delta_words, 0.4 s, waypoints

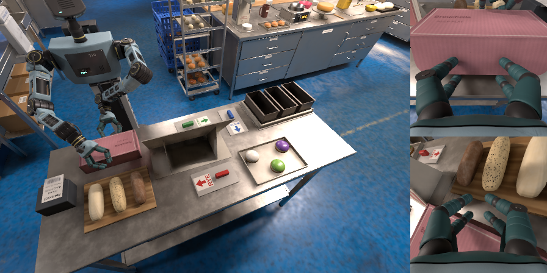R -455 781 456, 69 62 -36, -67 36 -65, 20, tips 19 -18 131, 19 18 131, -19 18 131, -19 -18 131. L -512 827 668, 34 42 -84, -93 -1 -37, 68, tips 18 42 131, 19 -42 131, -19 -42 131, -19 42 131. Base. Camera 863, 2 78 63, 100 -2 0

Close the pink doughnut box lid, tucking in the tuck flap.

R right 1 down 1 tipaway 0 open 1i500500500m500501500 L right 2 up 30 near 4 tipaway 1 close 1t500500500i500501500m500500500r500500500 B500500500
